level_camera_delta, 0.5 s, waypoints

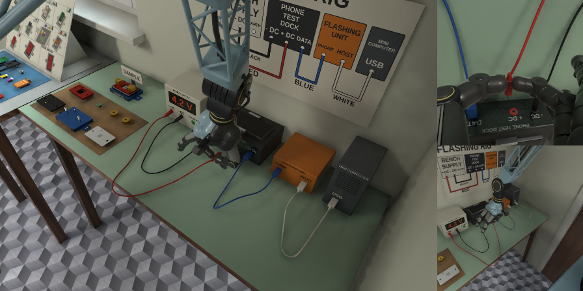R 5 628 601, -8 98 17, -79 -17 58, 4, tips 0 -16 158, 30 95 176, 0 12 160, -30 94 176. Camera 676, 2 69 72, 100 -3 0

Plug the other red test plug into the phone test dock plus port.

R513514543497489495496t500515490i500500500m500476484r500501500
